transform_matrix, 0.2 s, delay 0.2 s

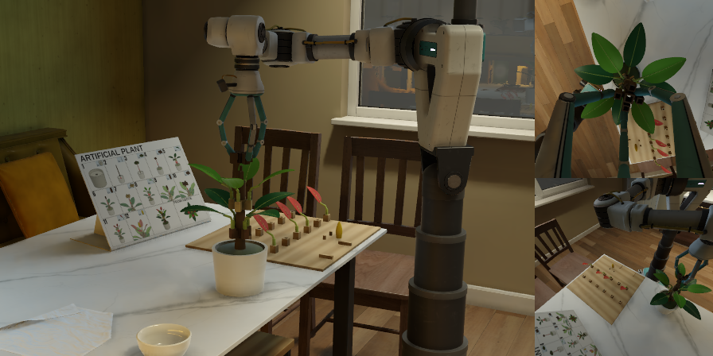R 473 -87 344, 1 2 -100, 17 -98 -2, 41, tips 0 -26 199, 24 14 199, -23 13 199. Base. Camera 656 1736 698, -13 -97 -22, -99 13 1
matrix: 0.985 0.173 0.015 0.473 0.172 -0.985 0.019 -0.087 0.018 -0.016 -1.000 0.344; gripper: 0.041; thumb: 0.000 -0.026 0.199; index: 0.024 0.014 0.199; middle: -0.023 0.013 0.199
base: 0.000 0.000 0.000

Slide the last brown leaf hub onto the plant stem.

matrix: 0.986 0.164 0.005 0.472 0.164 -0.986 0.021 -0.091 0.009 -0.020 -1.000 0.337; gripper: 0.026; thumb: 0.000 -0.020 0.197; index: 0.015 0.009 0.197; middle: -0.014 0.010 0.197
